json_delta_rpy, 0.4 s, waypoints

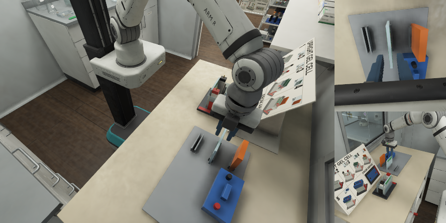R 637 -255 148, 0 -1 -100, 100 -4 0, 24. Base. Camera 619 -564 550, -33 56 -76, 86 51 0

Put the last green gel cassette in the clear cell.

{"arm": {"position": {"x": -0.8, "y": -1.8, "z": -45.6}}, "base": {"forward": -0.1, "left": 0.0, "turn_left": 0.0}}
